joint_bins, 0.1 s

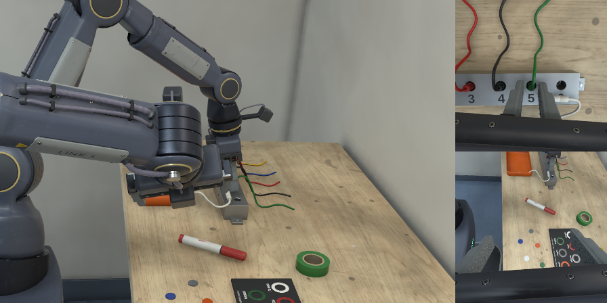R joints -32 0 -14 112 30 56 84, 360 -27 239, 10 74 -66, 98 5 21, 110. L joints -1 24 -30 94 -1 45 154, 486 407 50, 21 0 -98, 2 -100 0, 20. Torso joints 450. Camera 321 -925 682, 10 92 -39, 99 -7 9

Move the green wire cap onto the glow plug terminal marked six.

128 128 128 128 128 128 128 255 128 128 128 128 128 128 128 0 128
